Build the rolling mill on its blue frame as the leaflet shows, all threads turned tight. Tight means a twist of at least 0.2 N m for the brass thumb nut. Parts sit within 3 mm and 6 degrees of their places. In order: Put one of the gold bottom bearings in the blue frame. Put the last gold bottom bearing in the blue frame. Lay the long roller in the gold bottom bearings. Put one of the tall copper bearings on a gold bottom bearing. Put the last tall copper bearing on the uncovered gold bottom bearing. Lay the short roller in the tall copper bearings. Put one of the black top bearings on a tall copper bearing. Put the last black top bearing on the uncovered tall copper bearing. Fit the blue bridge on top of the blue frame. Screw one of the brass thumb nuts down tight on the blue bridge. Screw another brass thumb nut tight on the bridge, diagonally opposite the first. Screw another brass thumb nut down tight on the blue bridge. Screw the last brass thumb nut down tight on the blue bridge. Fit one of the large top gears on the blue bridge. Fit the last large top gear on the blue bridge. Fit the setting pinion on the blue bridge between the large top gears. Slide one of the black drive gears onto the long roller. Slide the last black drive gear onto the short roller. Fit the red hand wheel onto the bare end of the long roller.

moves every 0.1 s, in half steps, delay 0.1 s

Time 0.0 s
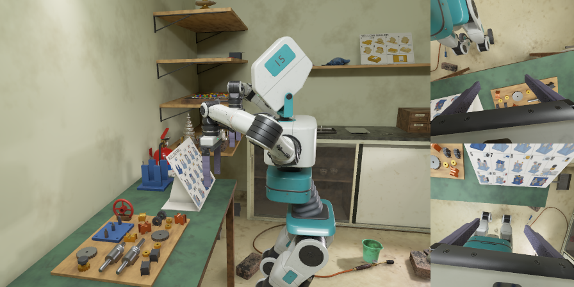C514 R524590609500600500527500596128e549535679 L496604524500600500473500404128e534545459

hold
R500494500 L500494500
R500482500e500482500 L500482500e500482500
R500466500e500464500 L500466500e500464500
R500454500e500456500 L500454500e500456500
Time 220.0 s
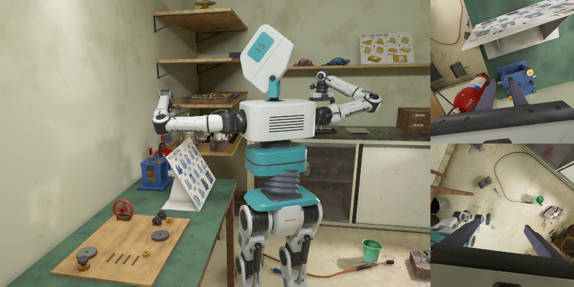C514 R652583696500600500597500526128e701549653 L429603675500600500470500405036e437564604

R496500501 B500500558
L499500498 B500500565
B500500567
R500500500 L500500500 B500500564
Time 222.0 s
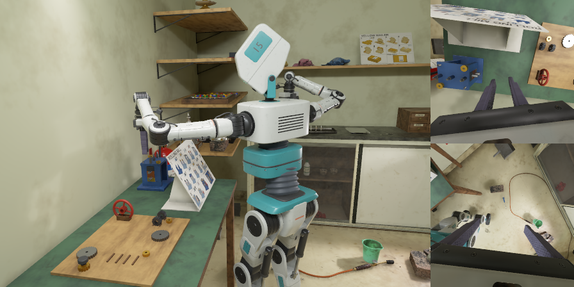C514 R613583717500600500581500558128e675549692 L412602612500600500511500401036e444563550

L523540386500468498503
L523540386500468498500
L521540386500468498500
L521540384500468500500e581468417
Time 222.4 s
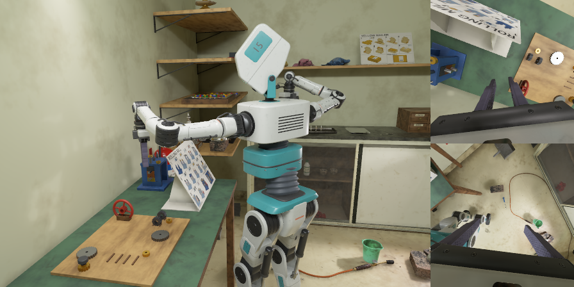C514 R613583717500600500581500558128e675549692 L418612584500600500537500407037e461556520

L521540384500468500500
L521540386500470500500
L523540384498470498500
L523540384500468498500
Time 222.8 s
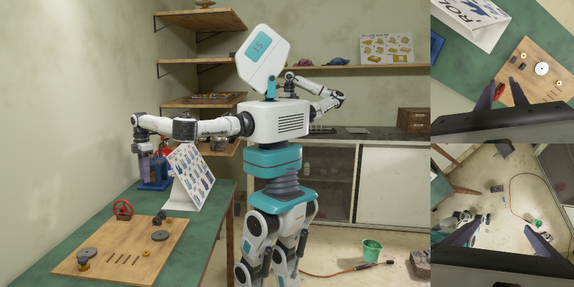C514 R613583717500600500581500558128e675549692 L423621559499600500559501419039e480549507

L521540384500468500500e572490467
L521540386498468500500e564500473
L521540386498468500503
L521540386500470500500
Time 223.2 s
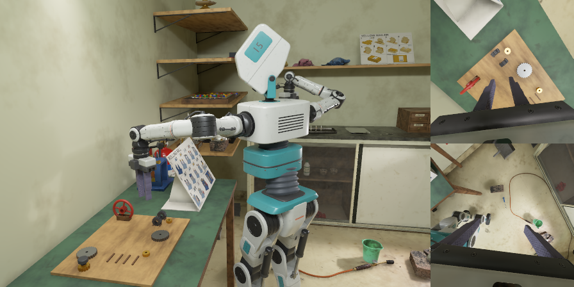C514 R613583717500600500581500558128e675549692 L427630533500600500577500436039e495548500

L521538386500470500500
L521538384498468500500e538512488
L521540386498468500500e532518490
L521540392498470500500e526520492
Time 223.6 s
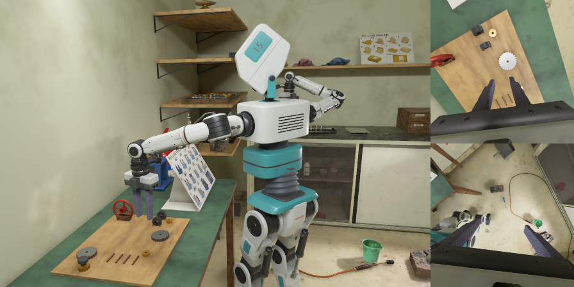C514 R613583717500600500581500558128e675549692 L432639508500600501590500456042e504550497

L519536402498472500500
L511536436498482500500
L504536472
L500526492498498500500
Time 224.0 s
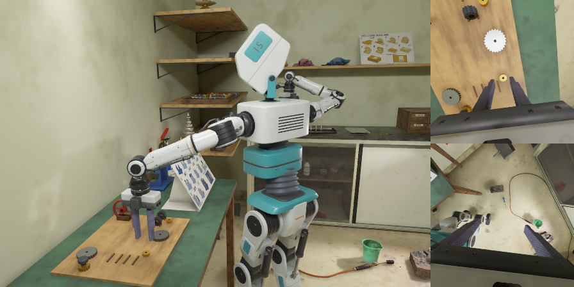C514 R613583717500600500581500558128e675549692 L436646491500600500596500472042e506553497

L498514498
hold
hold
L500500502
